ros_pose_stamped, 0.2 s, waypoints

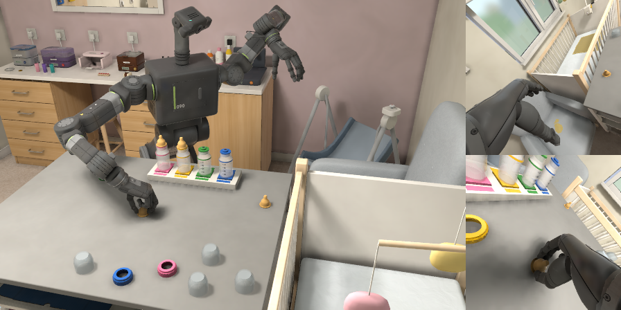R 529 -343 20, 0 0 -100, 25 97 0, 24, tips 15 24 124, 24 63 126, 6 64 125, -10 40 65, -21 40 59. L 401 287 346, 17 4 -98, -96 -20 -17, 96, tips 15 12 123, 21 -106 124, 4 -106 125, -13 -107 122, -28 -104 102. Base. Camera 1711 -570 848, -79 38 -47, 44 90 -2
right_pose: {position: {x: 0.5286, y: -0.3427, z: 0.0197}, orientation: {x: -0.124, y: -0.992, z: 0.001, w: 0.001}}
right_gripper: {position: 0.0240}
right_thumb: {thumb_x: 0.0151, thumb_y: 0.0245, thumb_z: 0.1243}
right_index: {index_x: 0.0239, index_y: 0.0627, index_z: 0.1258}
right_middle: {middle_x: 0.0061, middle_y: 0.0643, middle_z: 0.1254}
right_ring: {ring_x: -0.0100, ring_y: 0.0399, ring_z: 0.0652}
right_little: {little_x: -0.0214, little_y: 0.0395, little_z: 0.0587}
left_pose: {position: {x: 0.4010, y: 0.2873, z: 0.3463}, orientation: {x: -0.774, y: 0.627, z: -0.055, w: 0.068}}
left_gripper: {position: 0.0960}
left_thumb: {thumb_x: 0.0150, thumb_y: 0.0120, thumb_z: 0.1231}
left_index: {index_x: 0.0211, index_y: -0.1056, index_z: 0.1242}
left_middle: {middle_x: 0.0040, middle_y: -0.1062, middle_z: 0.1253}
left_ring: {ring_x: -0.0126, ring_y: -0.1069, ring_z: 0.1215}
left_little: {little_x: -0.0282, little_y: -0.1044, little_z: 0.1022}
base: {forward: 0.0000, left: 0.0000, turn_left: 0.000}

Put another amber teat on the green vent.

right_pose: {position: {x: 0.5239, y: -0.3308, z: 0.0334}, orientation: {x: -0.124, y: -0.992, z: 0.000, w: 0.001}}
right_gripper: {position: 0.0083}
right_thumb: {thumb_x: 0.0161, thumb_y: 0.0372, thumb_z: 0.1216}
right_index: {index_x: 0.0231, index_y: 0.0565, index_z: 0.1240}
right_middle: {middle_x: 0.0061, middle_y: 0.0592, middle_z: 0.1237}
right_ring: {ring_x: -0.0100, ring_y: 0.0399, ring_z: 0.0628}
right_little: {little_x: -0.0204, little_y: 0.0395, little_z: 0.0557}
left_pose: {position: {x: 0.4011, y: 0.2873, z: 0.3463}, orientation: {x: -0.774, y: 0.627, z: -0.055, w: 0.068}}
base: {forward: 0.0000, left: 0.0001, turn_left: 0.000}
